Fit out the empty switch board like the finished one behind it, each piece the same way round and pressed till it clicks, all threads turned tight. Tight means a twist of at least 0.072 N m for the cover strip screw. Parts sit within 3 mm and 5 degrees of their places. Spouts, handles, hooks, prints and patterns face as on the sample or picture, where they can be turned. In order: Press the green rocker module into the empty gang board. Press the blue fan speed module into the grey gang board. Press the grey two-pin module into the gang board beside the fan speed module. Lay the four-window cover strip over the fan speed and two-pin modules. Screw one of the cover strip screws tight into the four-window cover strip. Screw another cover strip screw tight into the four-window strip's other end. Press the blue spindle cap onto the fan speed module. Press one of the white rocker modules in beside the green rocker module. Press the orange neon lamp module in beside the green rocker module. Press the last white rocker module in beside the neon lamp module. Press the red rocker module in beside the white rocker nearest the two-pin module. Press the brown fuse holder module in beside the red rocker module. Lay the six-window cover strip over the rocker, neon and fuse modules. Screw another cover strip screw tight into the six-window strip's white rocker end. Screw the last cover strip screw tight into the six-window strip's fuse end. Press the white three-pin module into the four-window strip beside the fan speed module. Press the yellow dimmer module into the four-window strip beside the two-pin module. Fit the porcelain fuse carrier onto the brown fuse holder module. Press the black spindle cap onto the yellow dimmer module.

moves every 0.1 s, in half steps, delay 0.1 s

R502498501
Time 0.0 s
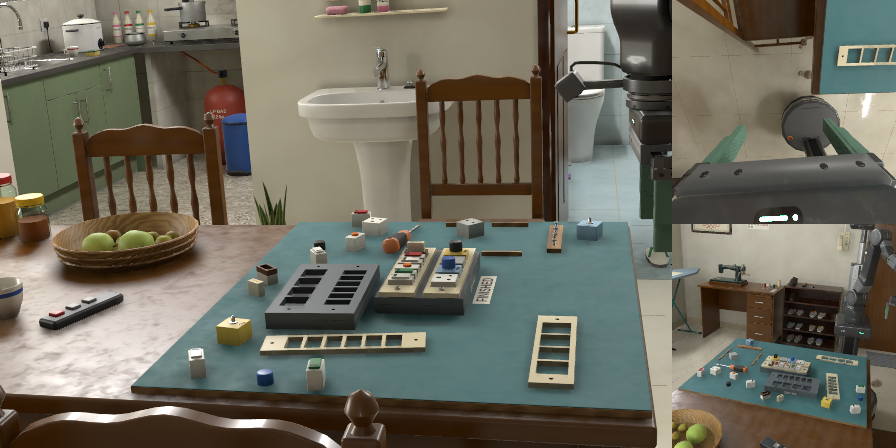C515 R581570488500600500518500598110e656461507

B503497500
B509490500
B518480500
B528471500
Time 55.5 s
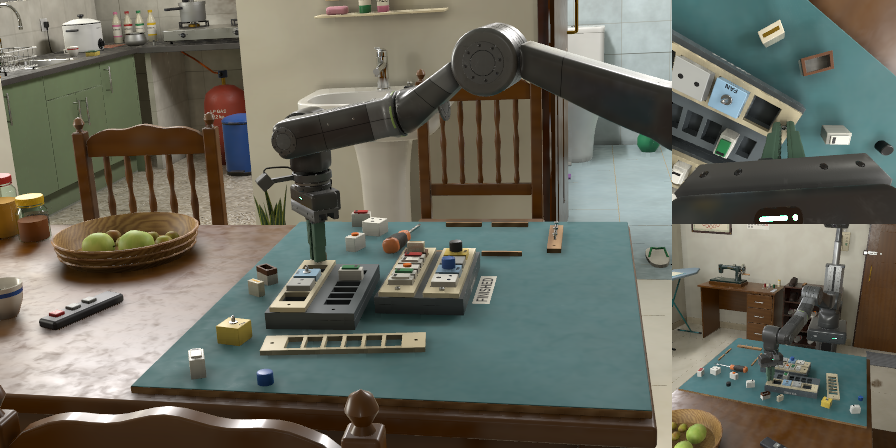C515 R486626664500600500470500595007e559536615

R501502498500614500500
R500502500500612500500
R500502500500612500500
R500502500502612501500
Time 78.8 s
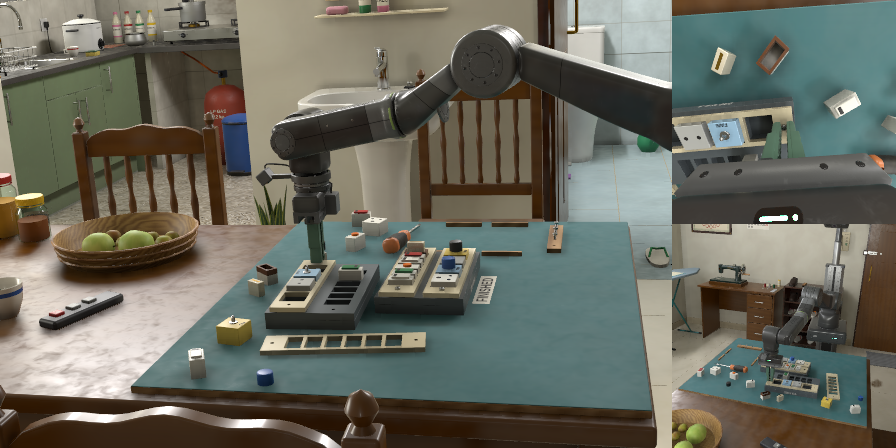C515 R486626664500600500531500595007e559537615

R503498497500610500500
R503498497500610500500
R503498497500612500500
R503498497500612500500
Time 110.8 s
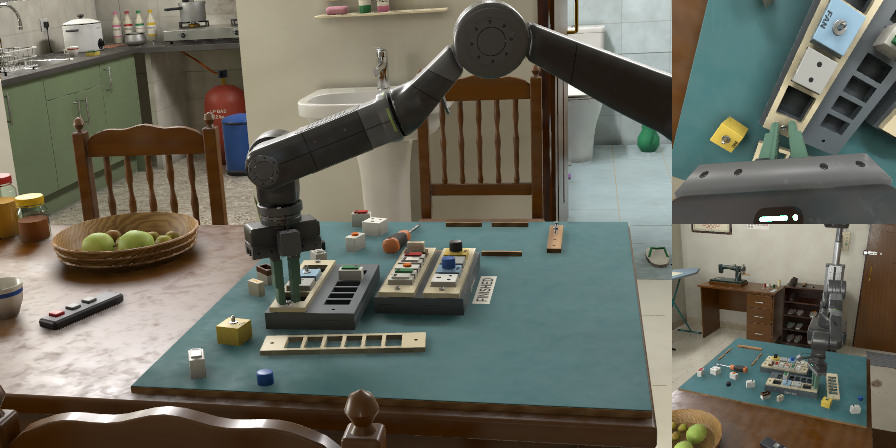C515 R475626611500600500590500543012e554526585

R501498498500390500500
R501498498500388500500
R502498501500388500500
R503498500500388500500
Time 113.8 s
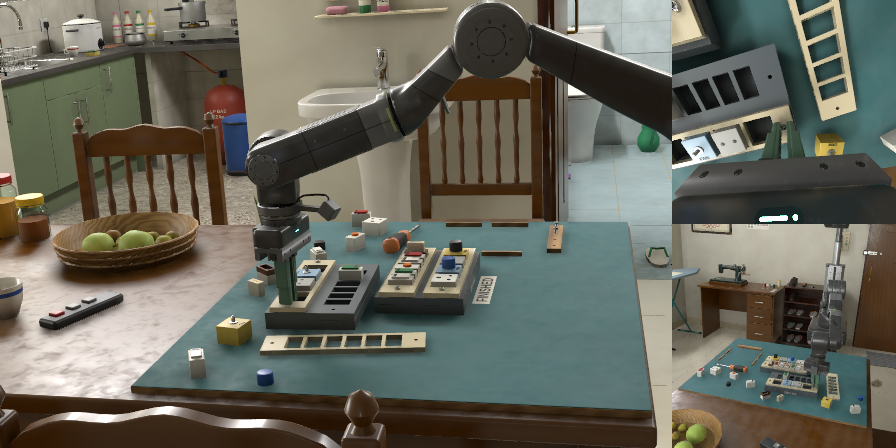C515 R475626611500600500460500409007e554526585

R503500500500608500500
R503500500500612500500
R502500501500612500500
R502500501500610500500
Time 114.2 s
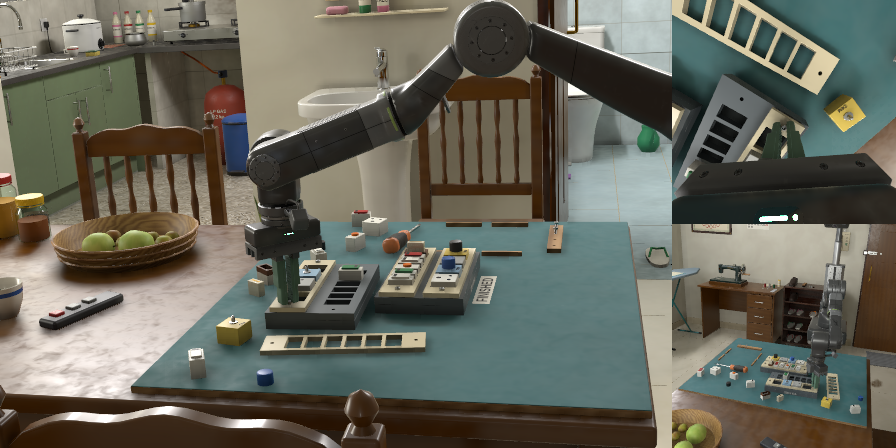C515 R475626611500600500407500464007e555525585

R502500501500610500500
R502498501500612500500
R502498501500612500500
R502498501500612500500
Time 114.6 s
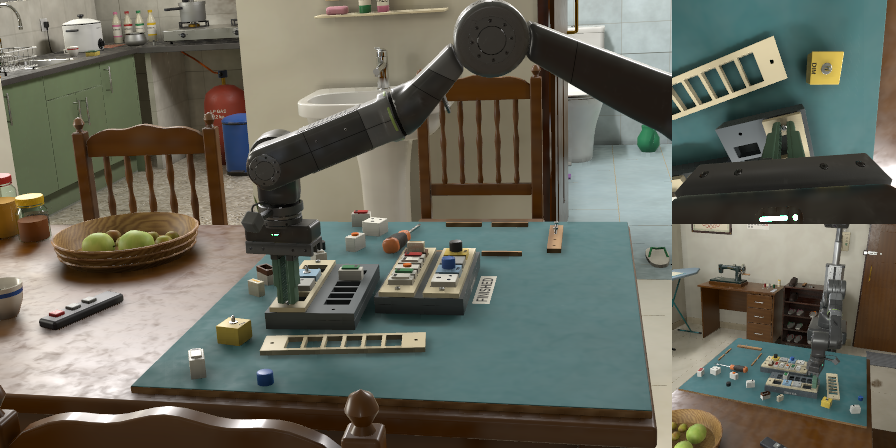C515 R475626611500600500410500545007e555525585

R502498501500612500500
R502498501500610500500
R502498501500610500500
R502498501500612500500
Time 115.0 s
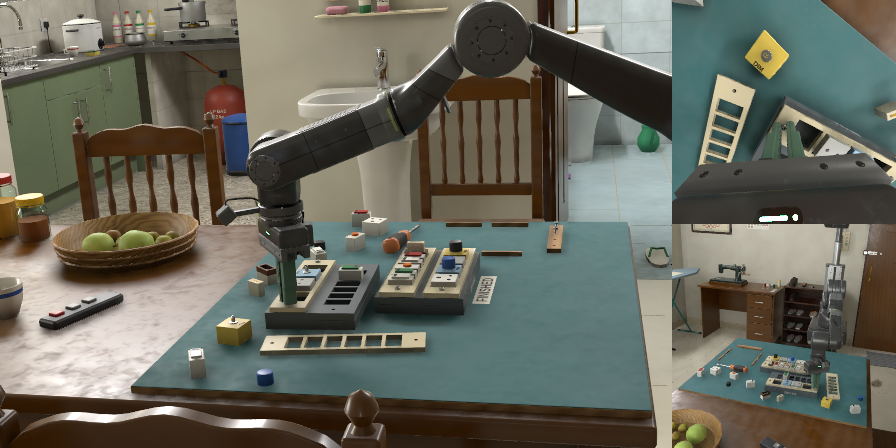C515 R475626611500600500472500596007e555525585

R502498501500612500500
R502498501500612500500
R502498501500612500500
R502498501500610500500
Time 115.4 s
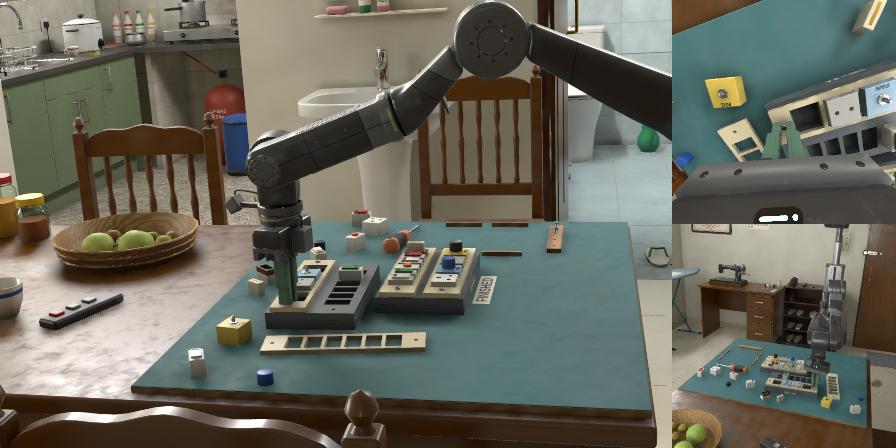C515 R475626611500600500552500585007e554525585

R502498501500610500500
R502498501500612500500
R502498501500612500500
R502498501500612500500
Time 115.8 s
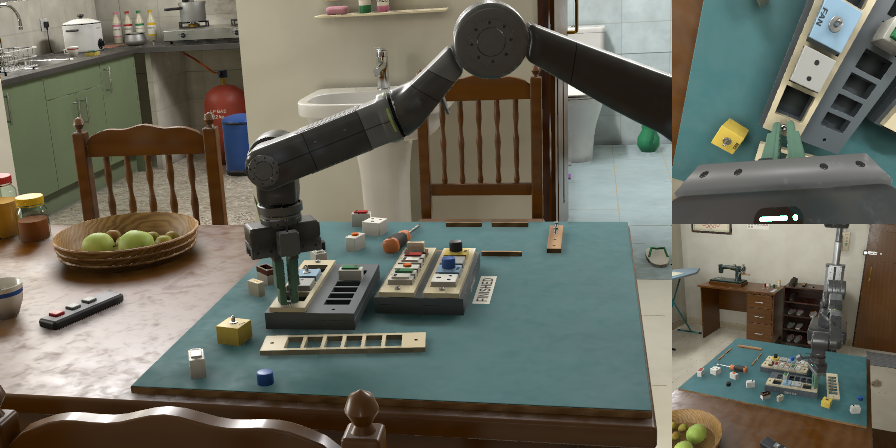C515 R475626611500600500598500519007e554526585

R502498501500612500500
R502498501501610498500
R502498501501610498500
R502498501502612501500
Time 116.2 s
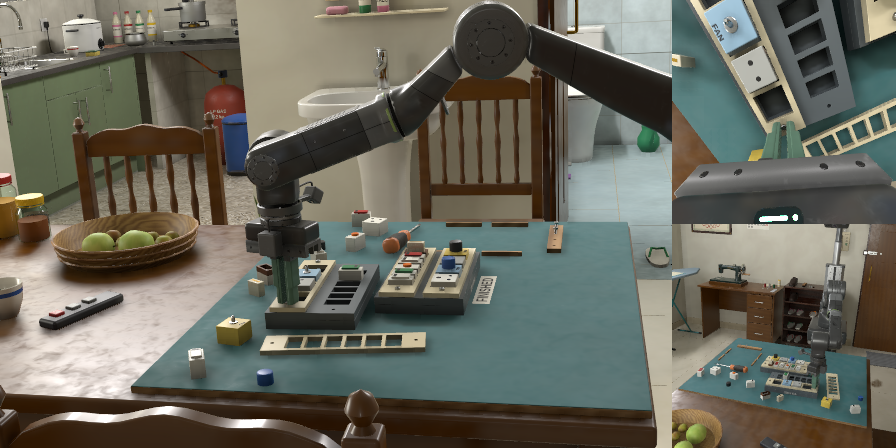C515 R475626611501600500581499441007e554526585

R503498500502612501500
R503498500500604500500
R503498500500566500500
hold
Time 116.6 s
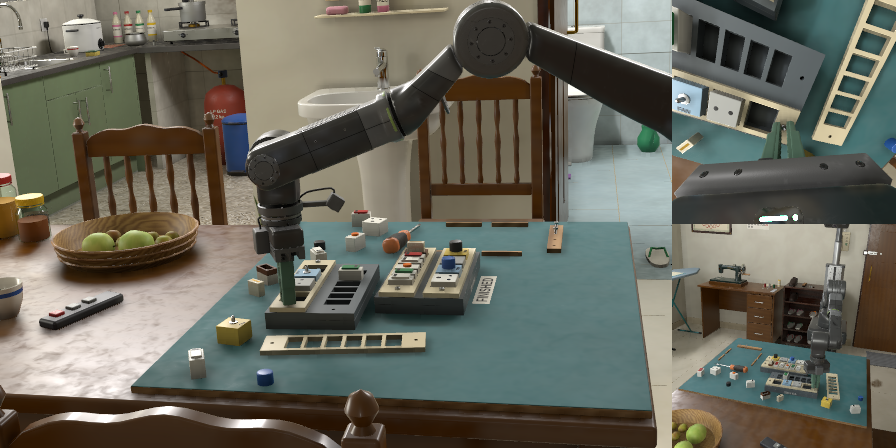C515 R475626611500600499517500401007e554525585

hold
hold
R502498501500500500510
R502498501500500500505
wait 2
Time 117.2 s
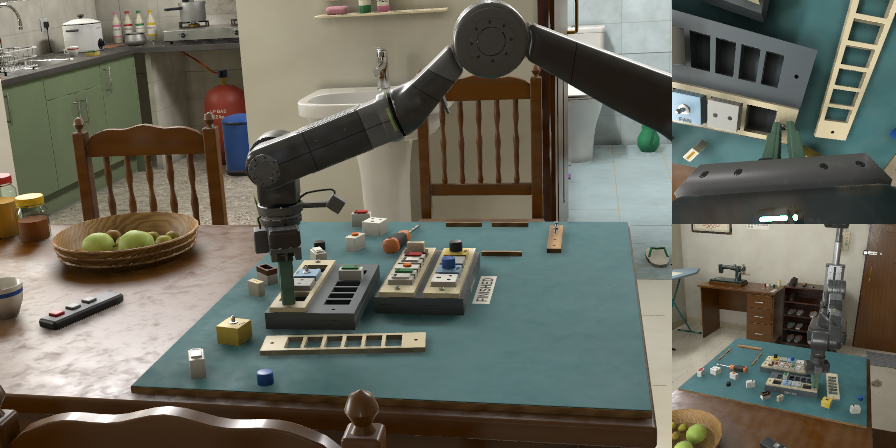C515 R475626611500600499513499401007e554525585

hold
hold
hold
hold
R501498498500476500500
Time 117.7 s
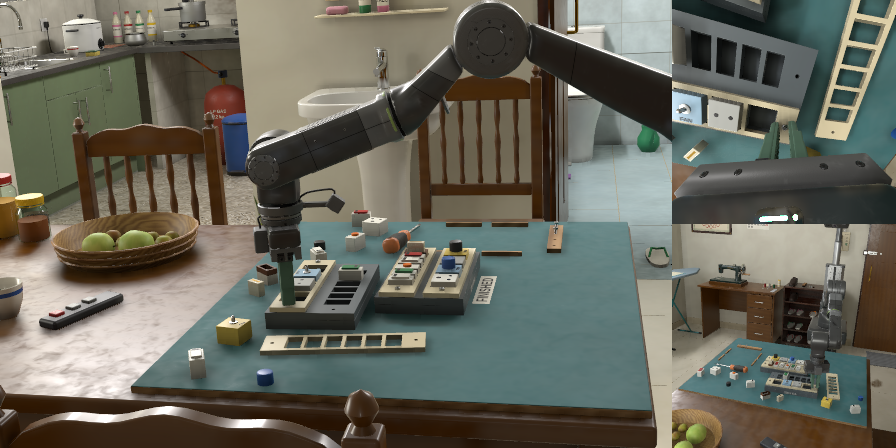C515 R475626611500600500513500401012e554526585

R501498498500432500500
R503498500500400500500
R503498500500390500500
R503498500500388500500
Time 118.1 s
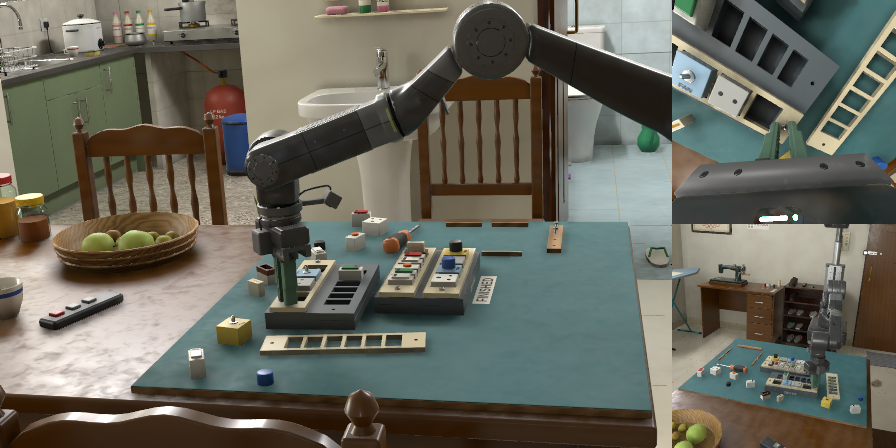C515 R475626611500600500553500415012e554526585

R503498500500388500500
R503500500500388500500
R501498498499390502500
R501498498500390500500
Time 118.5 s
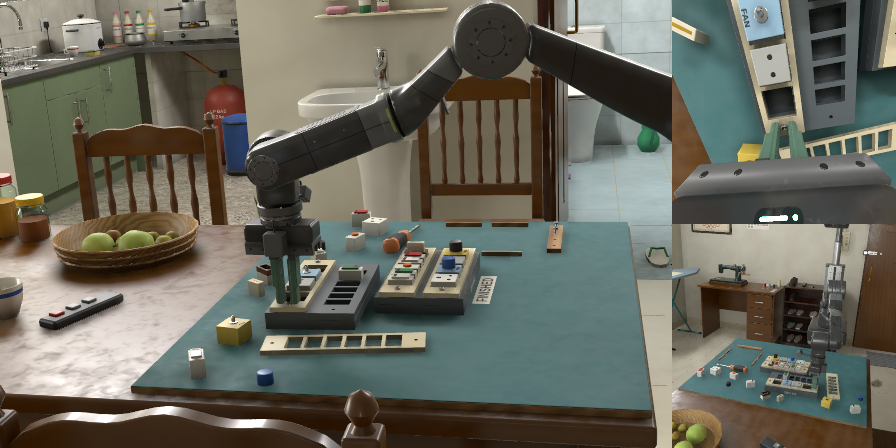C515 R475626611501600500598499482012e554526585

R502498501500388500500
R502498501500388500500
R502498501500390500500
R503498500500390500500
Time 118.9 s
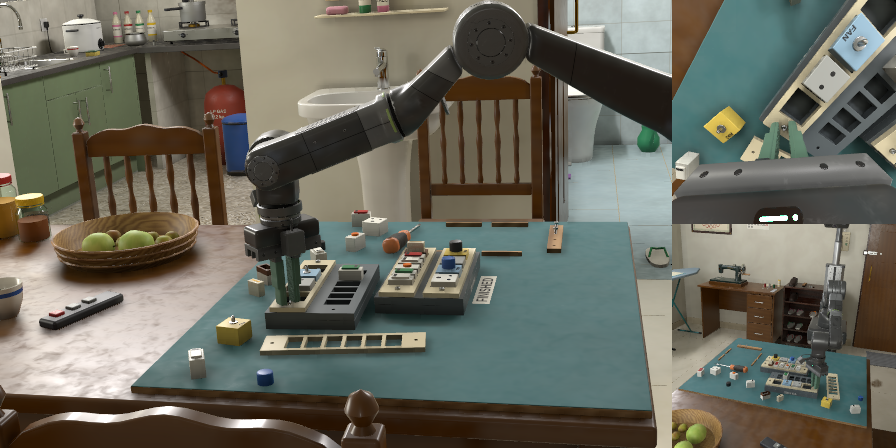C515 R475626611500600500580500560012e554526585

R503498500500388500500
R501498498499388502500
R501498498499388502500
R502498501500388500500
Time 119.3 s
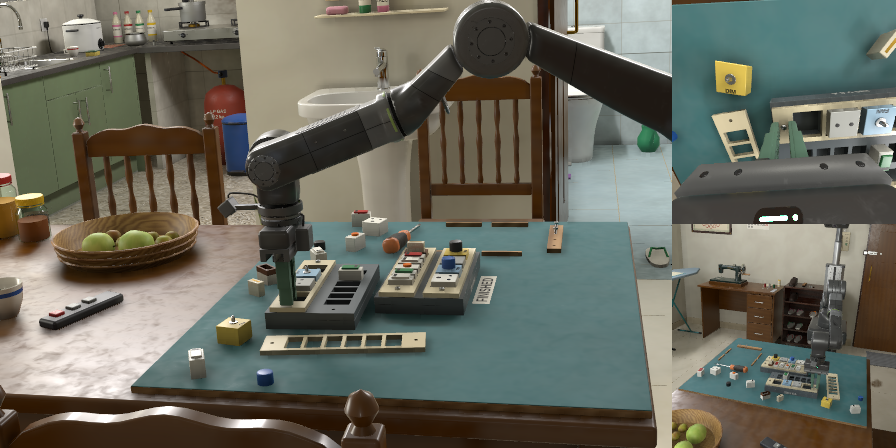C515 R475626611500600500509500600012e554525585

R502498501500390500500
R503498500500390500500
R503498500502388501500
R501498498502388501500
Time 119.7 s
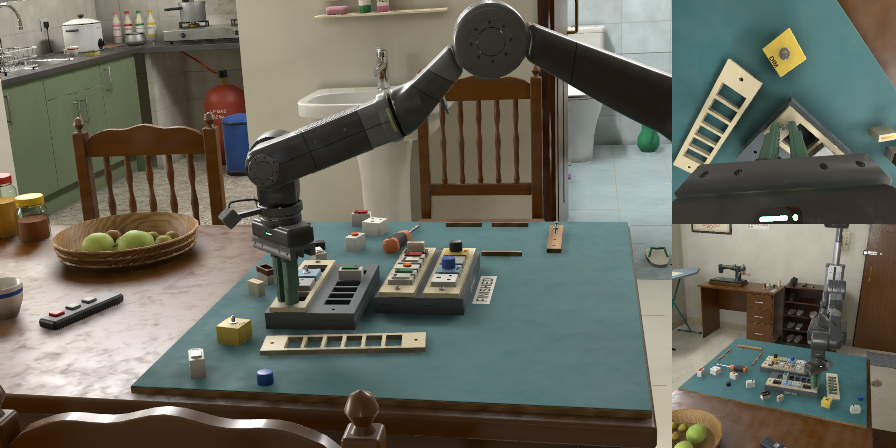C515 R475626611500600500433500574012e554526585

R501498498500388500500
R501498498500388500500
R502498501500390500500
R502498501500390500500
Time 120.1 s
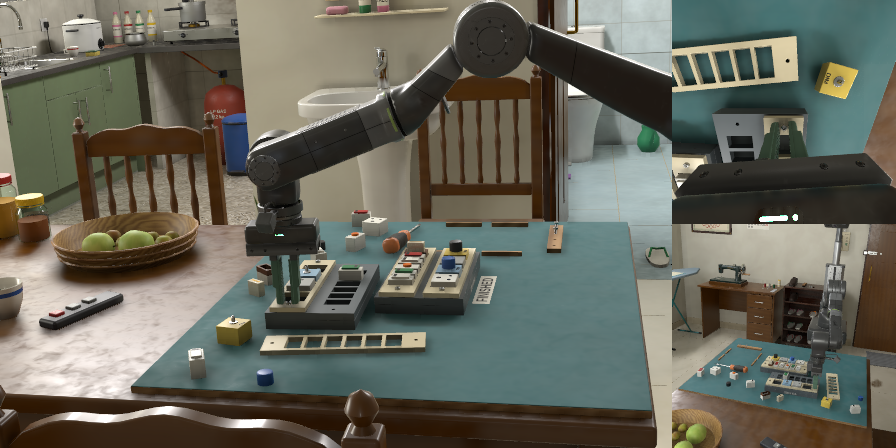C515 R475626611500600500400500500012e554525585

R502498501499388502500
R503498500499388502500
R503498500500390500500
R501498498500414500500
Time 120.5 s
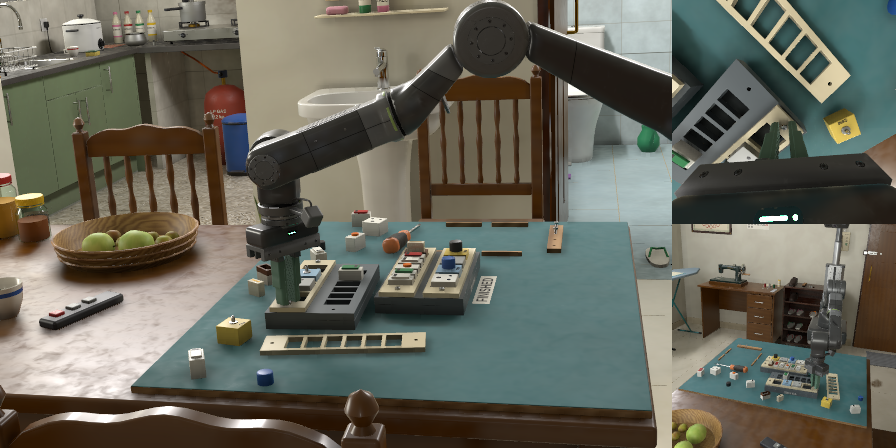C515 R475626611500600500432499427012e555525585

R501500498500456500500
hold
hold
hold
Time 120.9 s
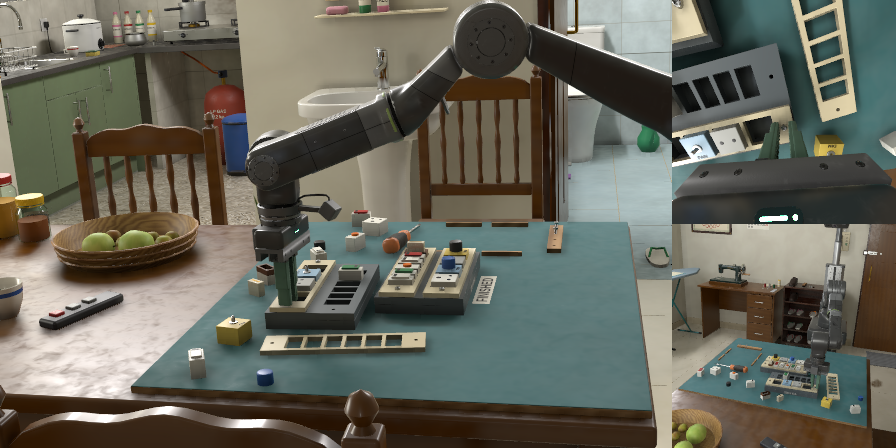C515 R475626611500600500466500406012e554526585

R503498500500502500488
hold
hold
hold
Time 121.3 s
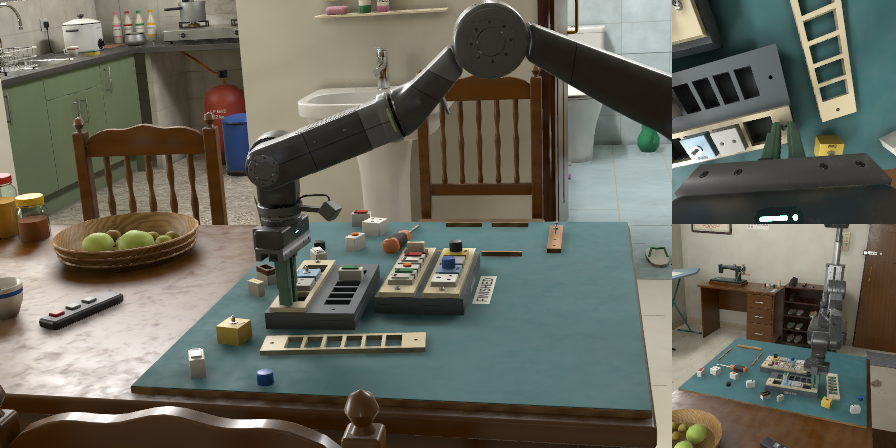C515 R475626611500600500465500406008e554526585

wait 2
R500498500500524500500
R500498500500568500500
R502498501502600501500
R502498501502610501500
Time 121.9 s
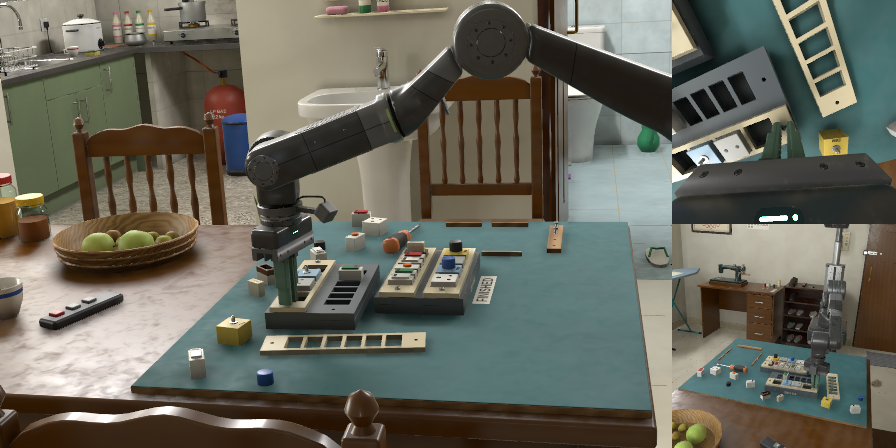C515 R475626611501600500445500417007e554526585

R502498501500612500500
R502498501500612500500
R502498501500610500500
R502498501500610500500
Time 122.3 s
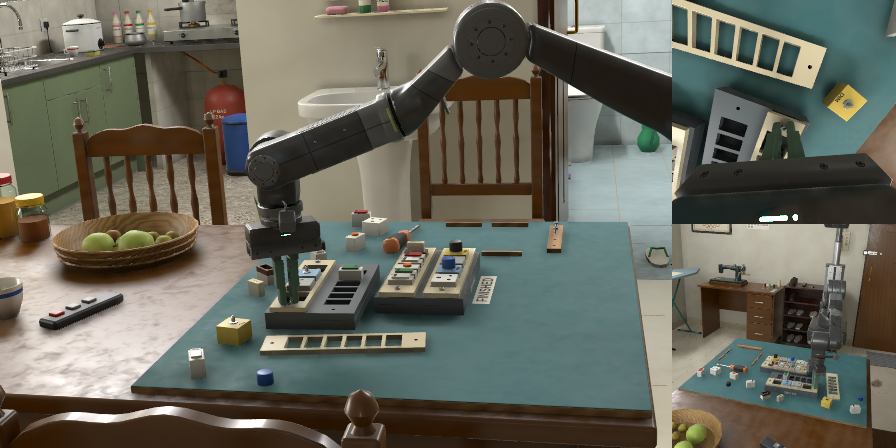C515 R475626611500600500401500484007e554526585

R502498501500612500500
R502498501500612500500
R502498501500612500500
R502498501501612498500
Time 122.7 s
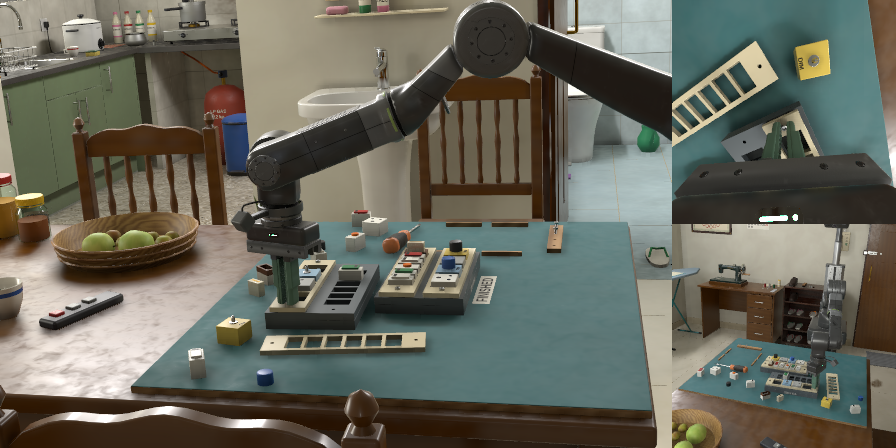C515 R475626611500600500421500562007e554525585

R502498501501610498500
R503498500500610500500
R503498500500612500500
R503498500500612500500
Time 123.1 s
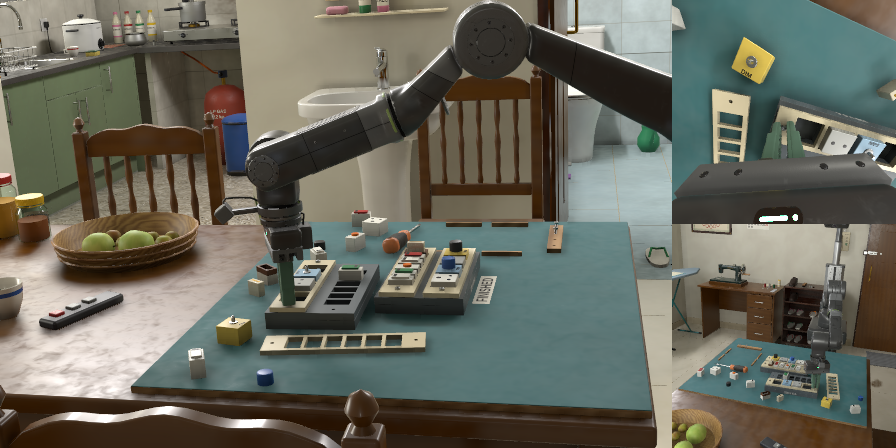C515 R475626611500600500492500600007e554526585

R503498500500612500500
R503498500500612500500
R503498500500610500500
R503498500500610500500
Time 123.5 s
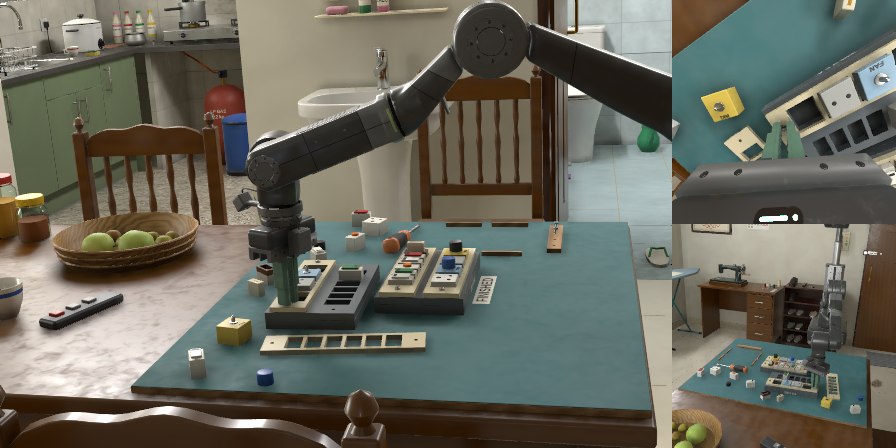C515 R475626611500600500569500573007e554526585

R503498500500612500500
R503498500500612500500
R503498500500610500500
R503498500500610500500
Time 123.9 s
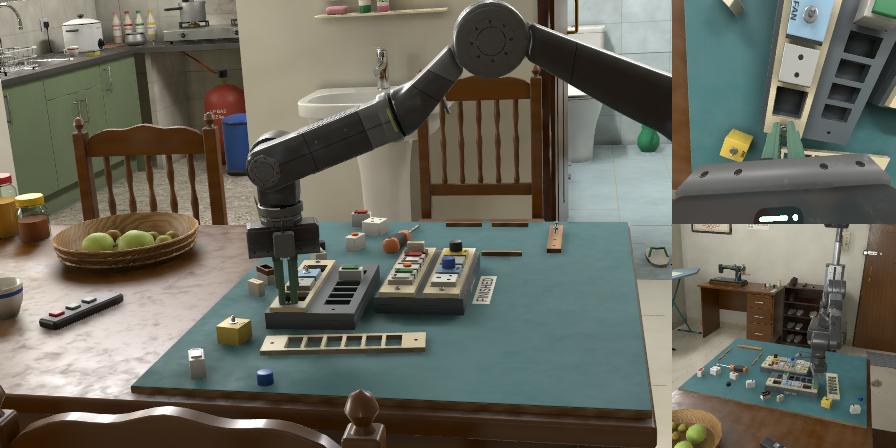C515 R475626611500600500600500499007e554525585

R503498500498612499500
R503498500498612499500
R501498498500612500500
R500498500501612498500
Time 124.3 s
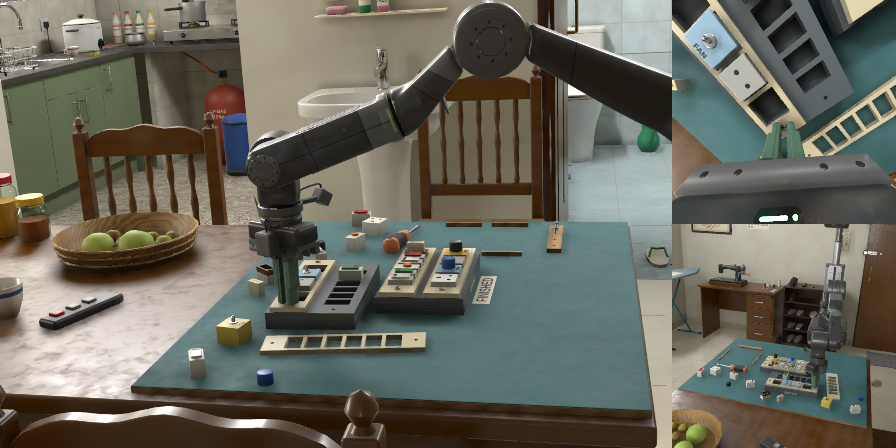C515 R475626611500600499567500426007e554526585

R500498500500586500500
R500498500500542500500
hold
hold
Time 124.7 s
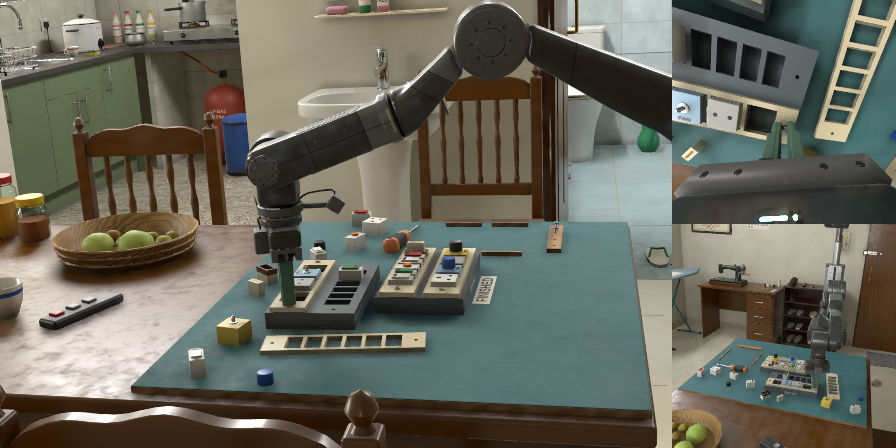C515 R475626611500600500513500401007e554526585

R502498501499500502510
R502498501499500502505
hold
R500498500502498501500
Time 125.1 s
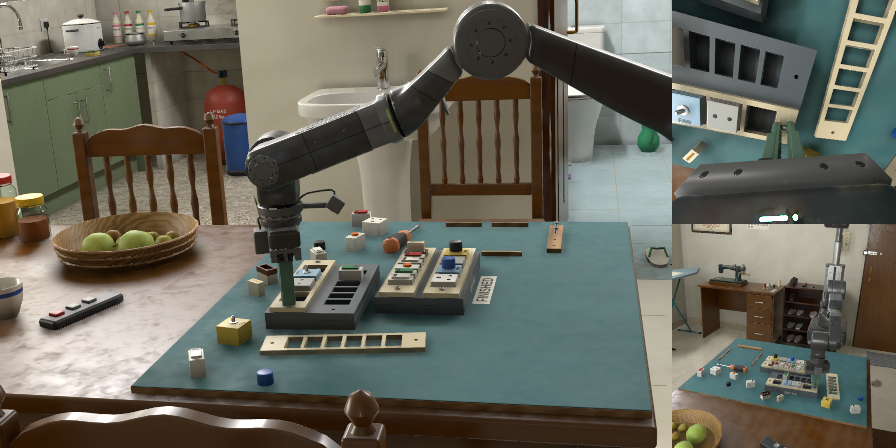C515 R475626611500600499512499401007e554526585

hold
hold
R503498500500492500500
R503498500500456500500
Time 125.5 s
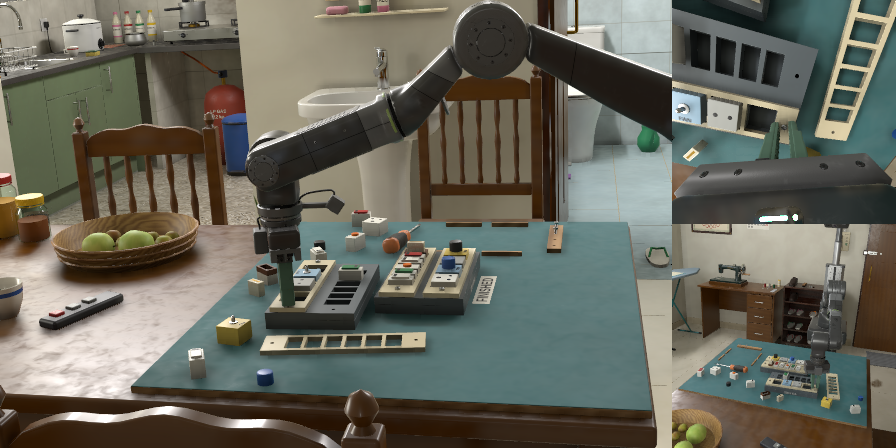C515 R475626611500600500513500401012e554526585

R503498500500418500500
R503498500500398500500
R503498500500394500500
R501498498500394500500
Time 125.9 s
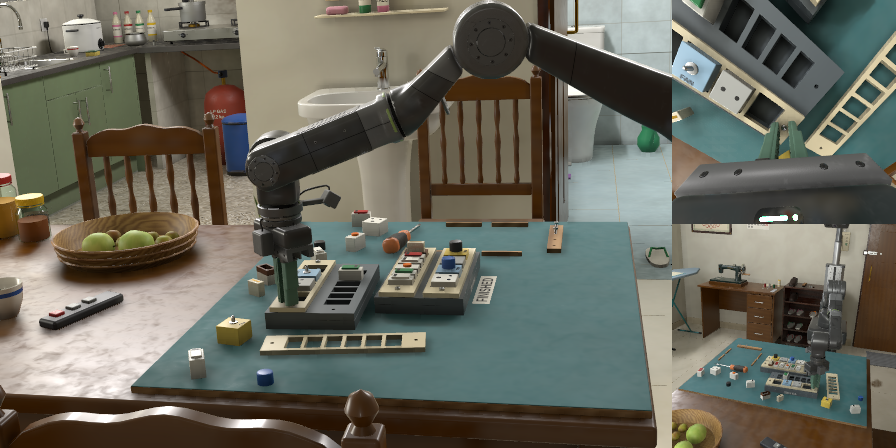C515 R475626611500600500560500420012e554526585

R501498498500394500500
R503498500500394500500
R502498501500394500500
R502498501500394500500
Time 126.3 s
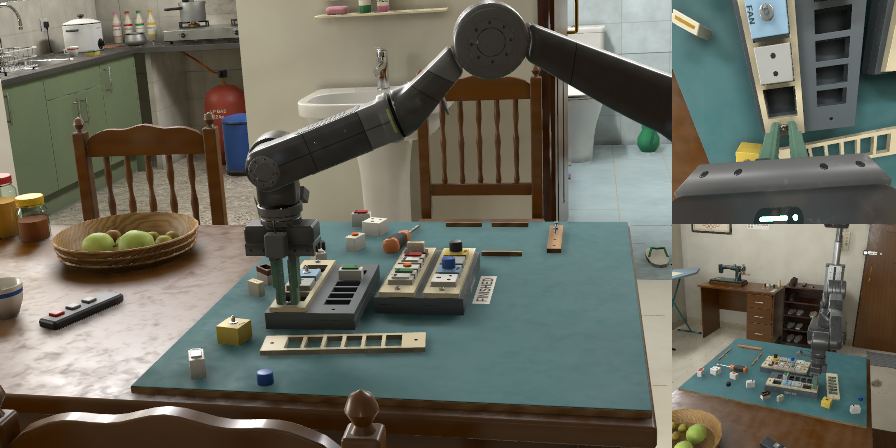C515 R475626611500600500599500486012e554526585

R503498500500394500500
R503498500500394500500
R500498500500394500500
R500498500500394500500
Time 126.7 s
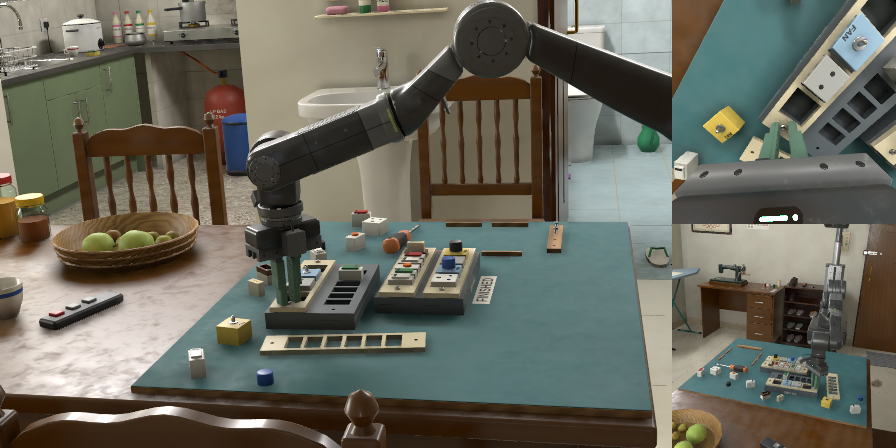C515 R475626611500600501580500560012e554525585

R503498500500396500500
R503498500500396500500
R503498500500394500500
R501498498500394500500
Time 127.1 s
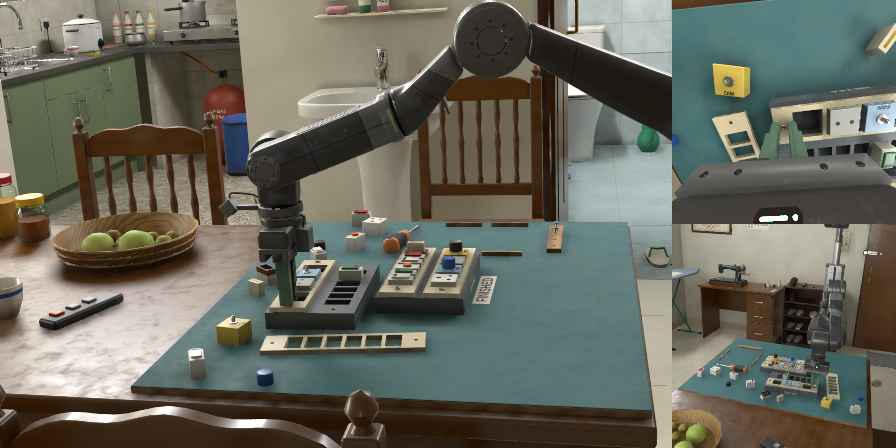C515 R475626611500600500514500599012e554525585

R500498500500394500500
R500498500500394500500
R503498500500394500500
R503498500500394500500
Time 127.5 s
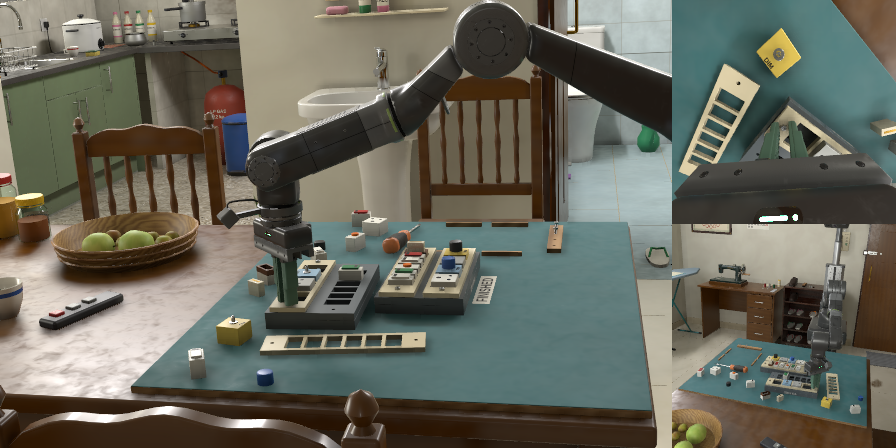C515 R475626611500600500439500579012e554526585

R503498500500402500500
R503498500500438500500
R503498500500476500500
hold
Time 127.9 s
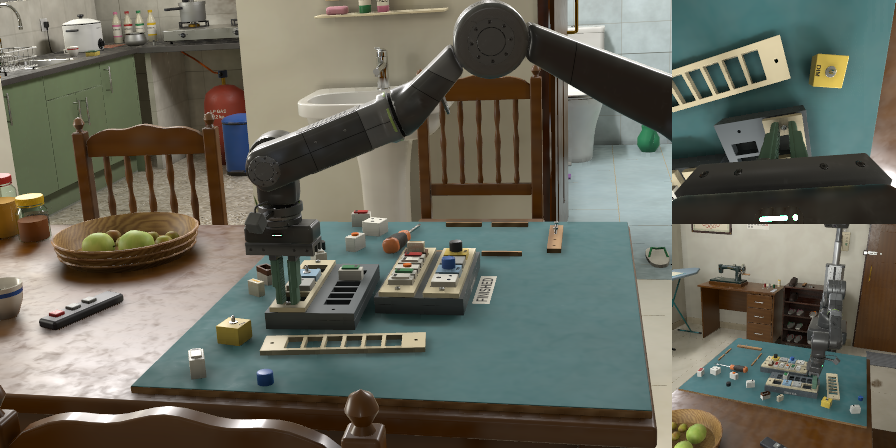C515 R475626611500600500403500526012e554526585

hold
R500500500500502500488
hold
hold
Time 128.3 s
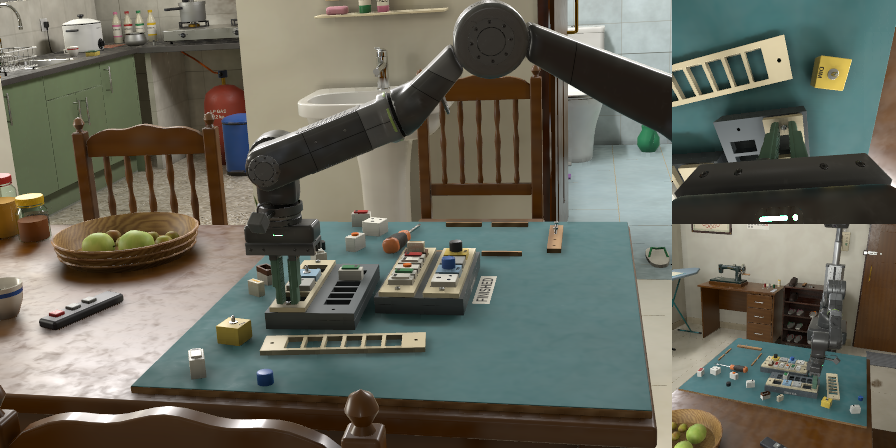C515 R475626611500600500403500524012e554526585

hold
hold
hold
R503498500499506502500
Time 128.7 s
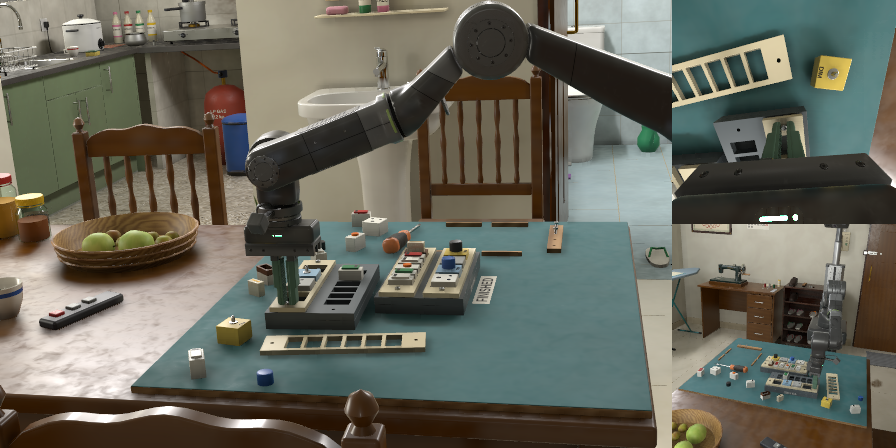C515 R475626611500600500403500525007e554526585

R503498500500544503500
R503498500500584500500
R503498500501602498500
R503498500500604500500
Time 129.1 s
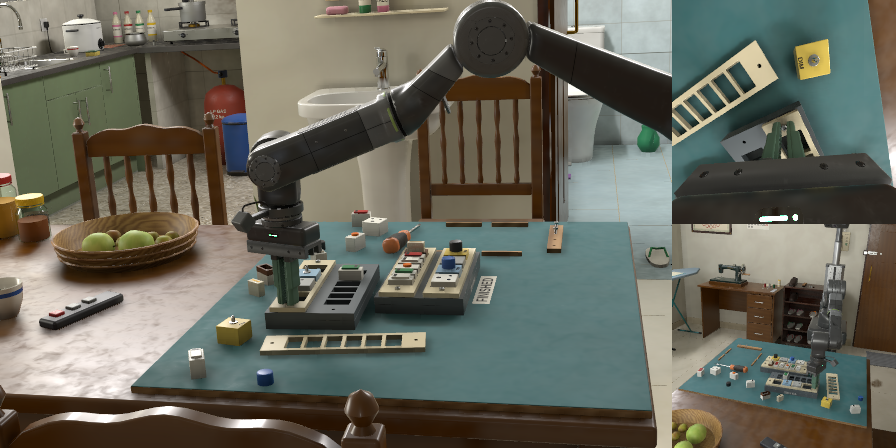C515 R475626611500600500421500561007e555525585

R502498501500606500500
R502498501500606500500
R502498501500606500500
R502498501500606500500
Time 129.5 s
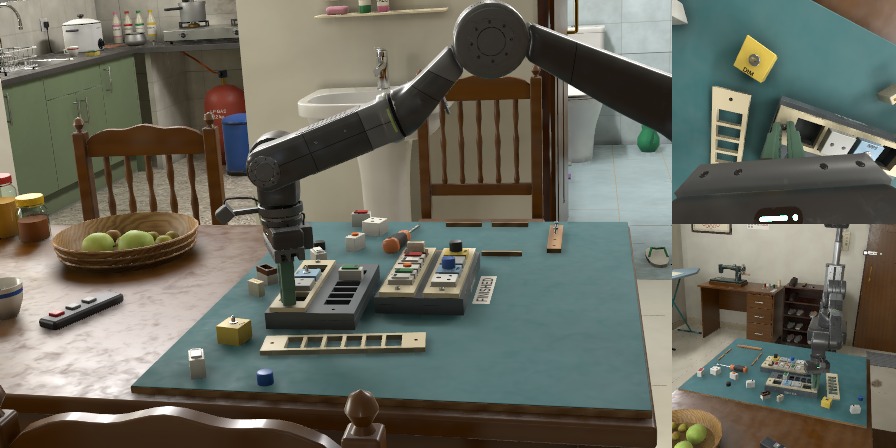C515 R475626611500600500488500599007e554526585

R502498501500606500500
R502498501500606500500
R502498501500606500500
R503498500500606500500
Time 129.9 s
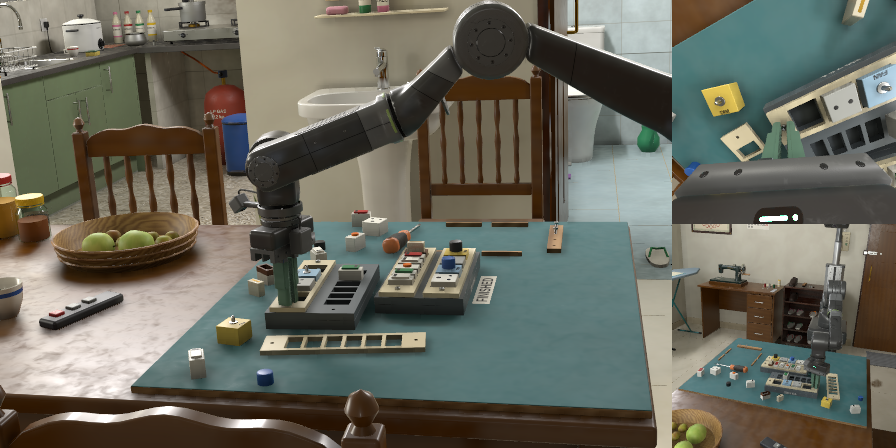C515 R475626611500600500562500579007e554526585

R503498500500606500500
R503498500500606500500
R503498500500606500500
R503498500500608500500
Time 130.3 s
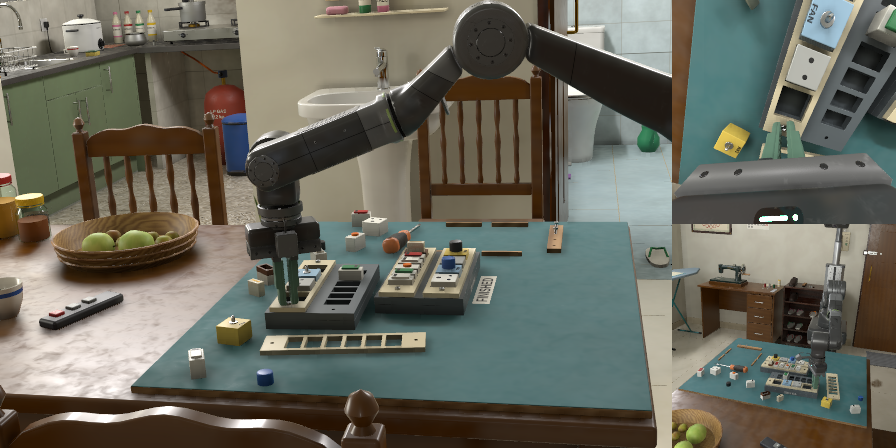C515 R475626611500600500599500512007e554526585

R503498500501606498500
R503498500501606498500
R501498498500608500500
R501498498500608500500
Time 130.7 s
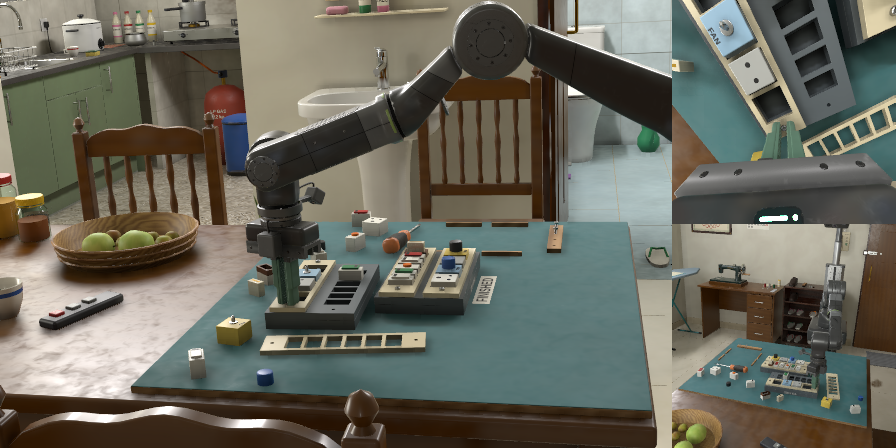C515 R475626611501600500579499438008e554526585

R502498501500606500500
R502498501500598500500
R503498500502562501500
R502498501502524501500
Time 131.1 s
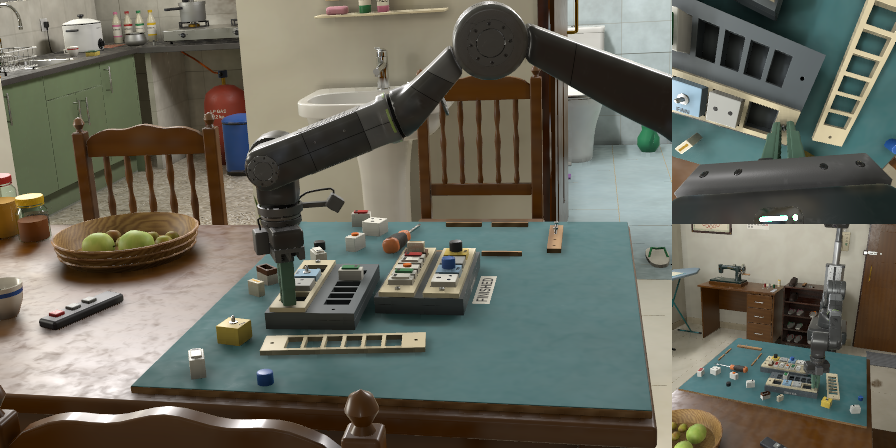C515 R475626611500600499517499402007e554526585

hold
hold
R500498500500500500510
R500498500500500500506
hold
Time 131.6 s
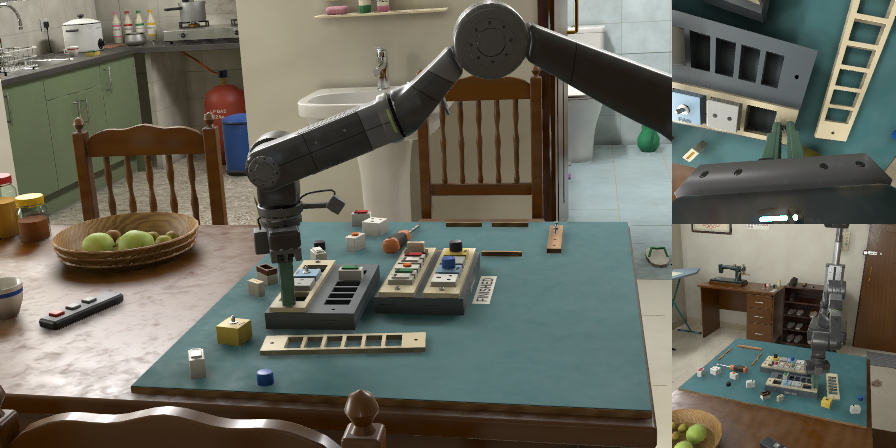C515 R475626611500600500513500401007e554526585

hold
R503498500
R504492498
R502482491500498500500
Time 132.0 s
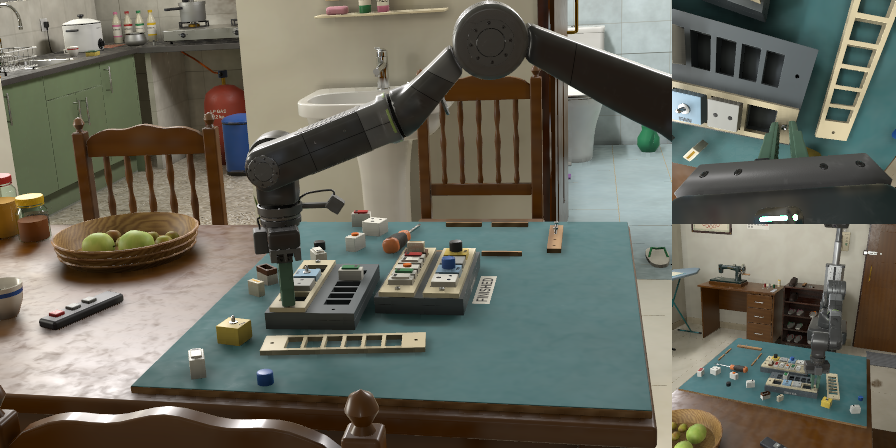C515 R475626611500600500513500401013e554526585

R498468472500490500500
R494460448500482500500
R492470417500472500500
R490486392500464500500
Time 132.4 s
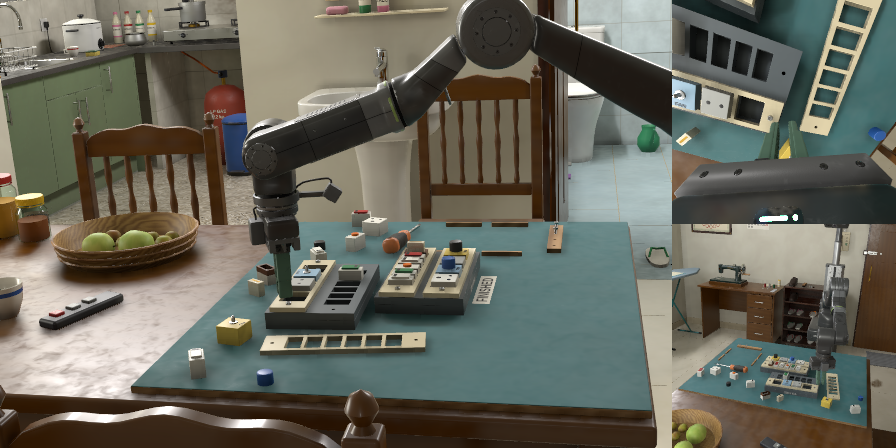C515 R474620603500600500522500402013e555522582

R486494378500460500500
R486498375500458500500
R487500379500458500500
R488500387499462502500
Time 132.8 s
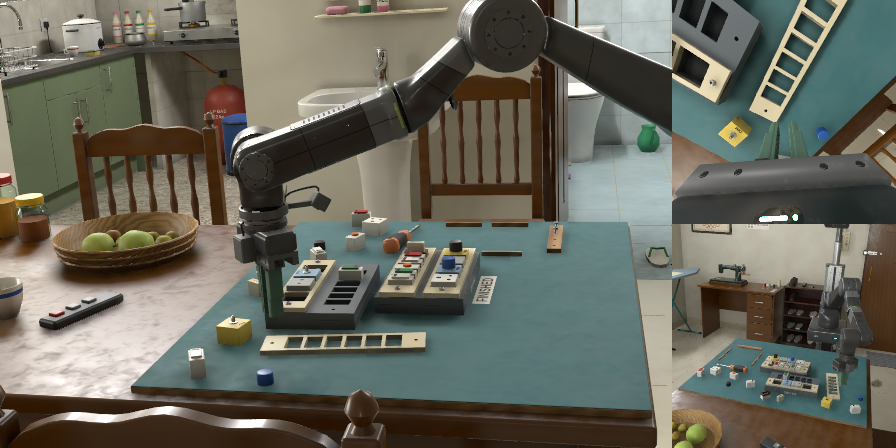C515 R471619577500600501550500414013e555522568

R490506410497470500500
R492516435498478499500
R497520463500486500500
R501516483
